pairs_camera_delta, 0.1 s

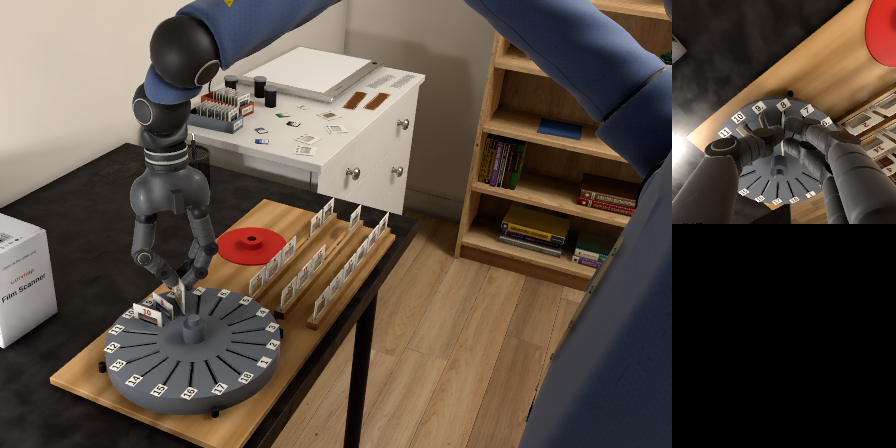R -241 76 1051, -2 90 44, 89 -18 41, 0, tips 0 -10 176, 15 9 178, -15 9 178. Camera 700, 7 -87 -50

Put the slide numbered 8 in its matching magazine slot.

position x=+0 y=+4 z=+3 rotation rx=+1.2 ry=-0.2 rz=+0.6 thumb thumb_x=+0 thumb_y=+10 thumb_z=-5 index index_x=+0 index_y=-7 index_z=-4 middle middle_x=+0 middle_y=-7 middle_z=-4
